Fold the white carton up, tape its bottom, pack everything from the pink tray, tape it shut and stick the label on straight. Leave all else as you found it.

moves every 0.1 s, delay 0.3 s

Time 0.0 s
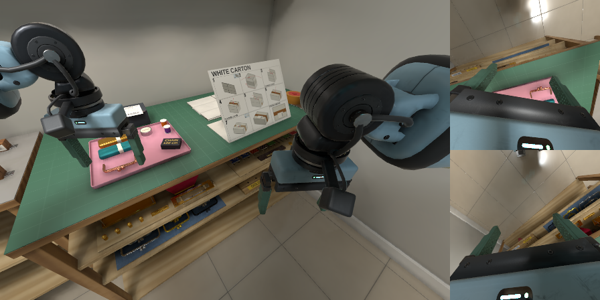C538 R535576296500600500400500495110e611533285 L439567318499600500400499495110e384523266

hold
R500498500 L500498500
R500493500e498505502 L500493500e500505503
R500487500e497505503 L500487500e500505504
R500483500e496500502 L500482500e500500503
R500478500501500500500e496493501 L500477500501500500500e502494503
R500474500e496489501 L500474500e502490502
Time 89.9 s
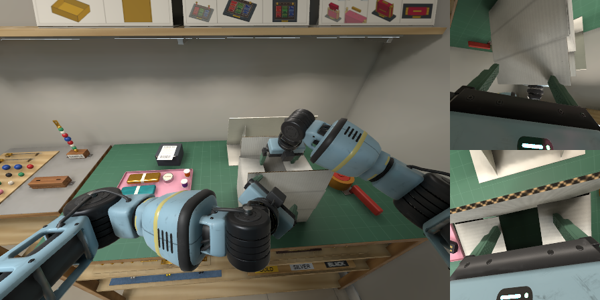C538 R553612369499594533600500505110e605573296 L537596321547547574430468564103e436583296

L499515519
R501503499 L499518518
R501498499 L499521516
R500490498 L499522513
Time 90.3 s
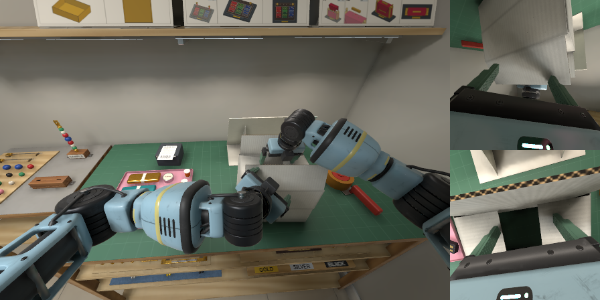C538 R553612370498594533600500505110e605573296 L536597330548546575431467564103e434582296

R500477497 L499524510
R500466497500501500500 L499524507e499508496
R500459498500501500500 L499523504e500507496
R501458499 L499520503e500508496
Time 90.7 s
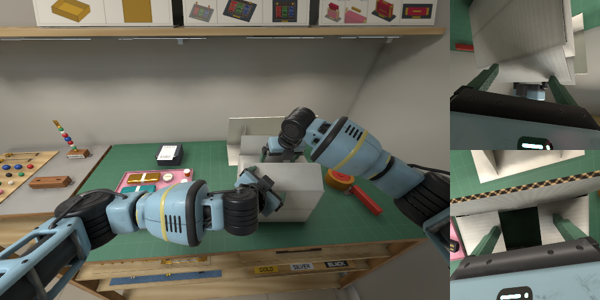C538 R552610369499594533600500505110e605572296 L536604337548546575431467564103e433584295

R505460502 L500516502e500506497
R508463505 L500511500
R507472505 L500507500
R505484503
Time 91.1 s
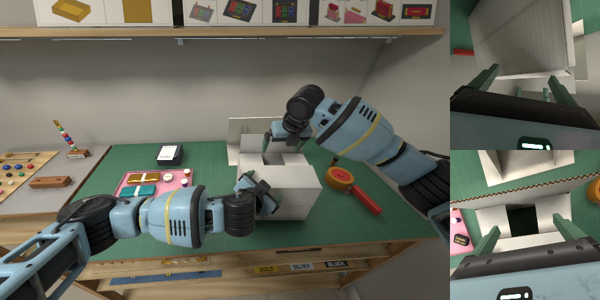C538 R552593368499594533600500504110e605565298 L536611339548546575431467564103e432587294

R502493502
R501498502
hold
hold
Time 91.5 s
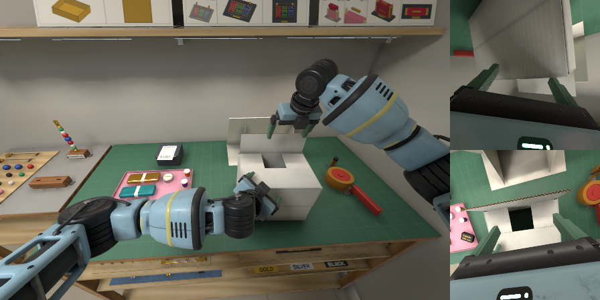C538 R555582369499595532600500504110e605558299 L536612339548546575431467564104e433588293

hold
hold
hold
R500501502
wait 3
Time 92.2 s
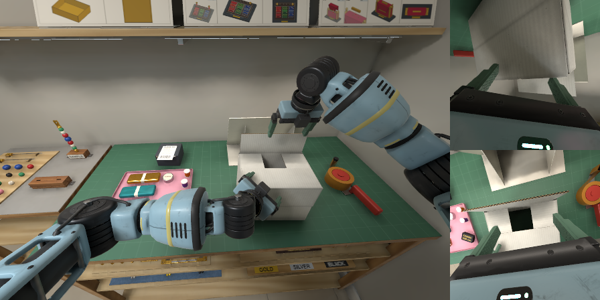C538 R555580369499595533600500504110e605558299 L536612339548546575431467564104e433588293

R500500508500501500500
R500500518
R500500533500502500500
R499503544500504500500
R499515540
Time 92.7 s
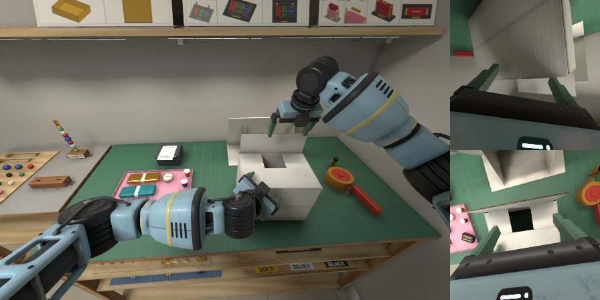C538 R555580371499595533600500504110e603558300 L536612339548546575431467564104e432588293

R500527528501502500500
R501526508
R500519492e513510495
R500510484
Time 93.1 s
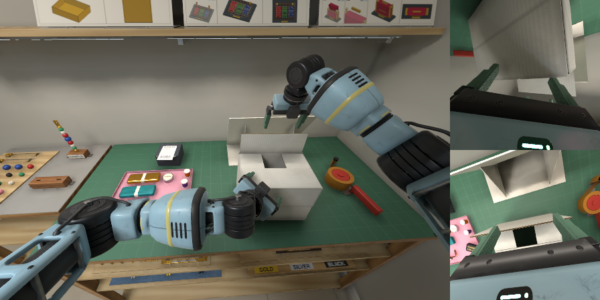C538 R555582385500595532600500500110e591555305 L536612339548546575431467564103e433588293

R500504482
R500504483
R500505483
R500507483
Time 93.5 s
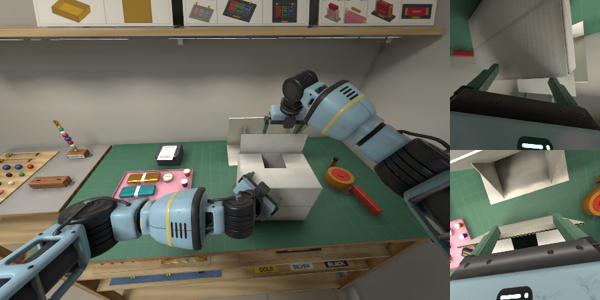C538 R555591386500594533600500499110e594559304 L536613339548546575431467564104e432588293

R500509483
R500511484
R500513484
R500515485498500500500
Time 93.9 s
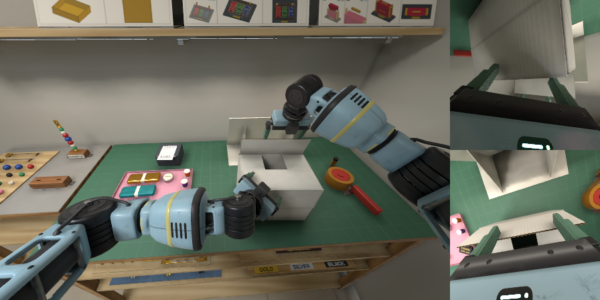C538 R555592378500594534600500499110e601562301 L536613339548546575431467564104e433588293

R500515486
R499517488
R500519489
R500521491
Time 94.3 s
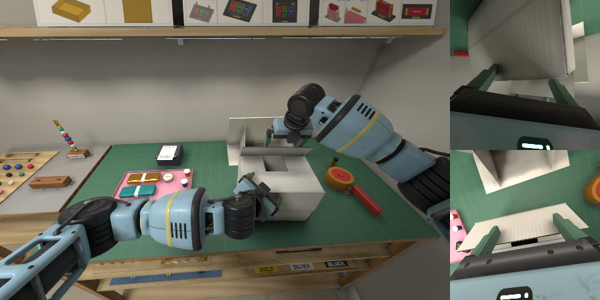C538 R555596371500594534600500498110e605565298 L536613339548546575431467565104e433588293

R500521493
R500521495
R500519497
R500515499
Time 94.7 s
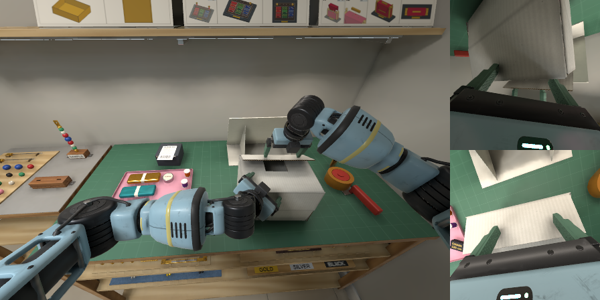C538 R555603367500594533600500498110e608569296 L536613339548546575431467565104e432588293

R500510499
R500506500
hold
hold
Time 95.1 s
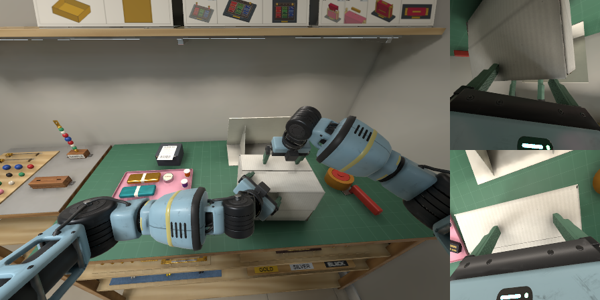C538 R555609366500594533600500498110e609572294 L536613339548546575431467565104e432588293

L500504501497498498500
L500502501495497495500
L500498501493496492500
L500494502491495490500
L501491503490494488500
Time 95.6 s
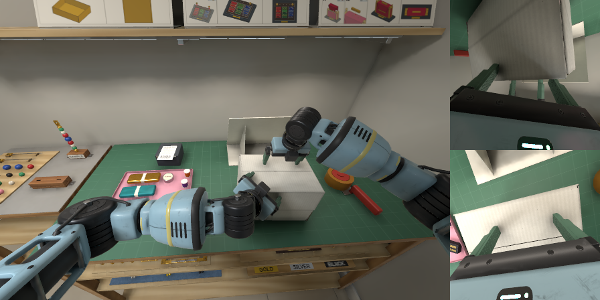C538 R555609366500594533600500498110e609572294 L536613339548546575431467565104e433588293

L500490504490494487497
L499493504492495489500
L498495507494496492494
L497498510e496497502
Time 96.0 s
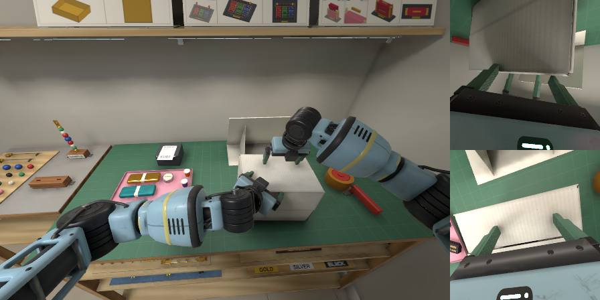C538 R555609366500594534600500498110e609572294 L536609339550547573424485563103e432590292

L494501514498500498495
L493502515499500499500
L493502515499500500495
L494502515500500500500
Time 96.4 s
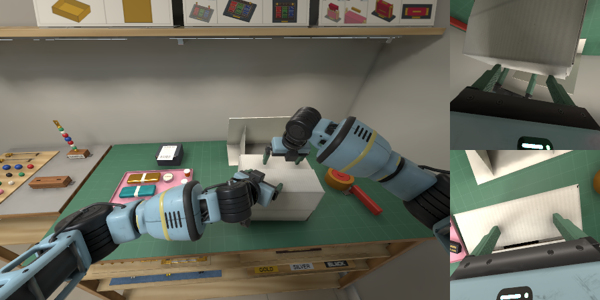C538 R555609366500594533600500498110e609572294 L535606342552547571419499559095e431591292

L493502516500500500495
L493502515
L493502515499500500496
L493503514
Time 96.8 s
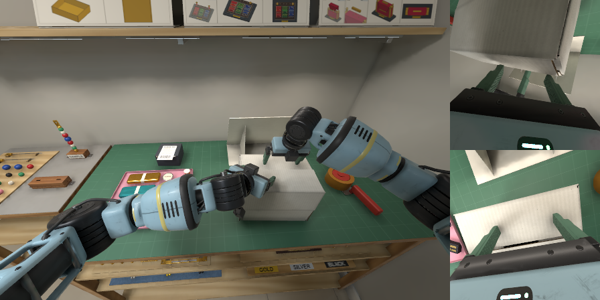C538 R555609365500594533600500498110e609572294 L532606349552547571419499559085e429589292

L493504513
L496507509e498498500
L499509504e500501500
L500508501e501503499
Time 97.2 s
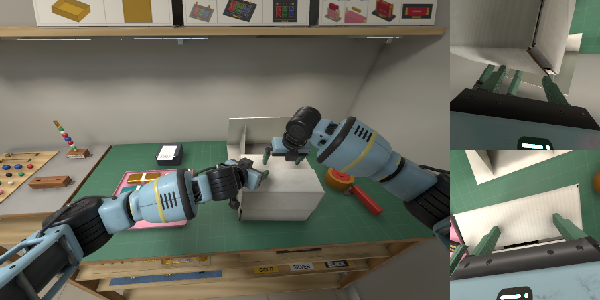C538 R555609365500594533600500498110e609572294 L529606355553547571420500560076e427588293

L501508500e501503499
Le501502499
hold
hold
